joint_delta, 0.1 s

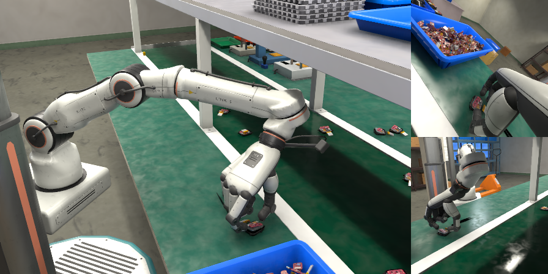R joints 85 56 43 -78 125 76, -21 -687 763, -4 1 -100, -90 42 4, 24, tips 23 34 155, 23 98 157, 8 61 105, -14 59 91, -31 56 81. Torso joints 290. Camera -763 -921 1363, 82 38 -43, 41 -91 -3

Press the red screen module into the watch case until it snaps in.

R500499487487518481500t500500500i500500500m500500500r500500501l500500502
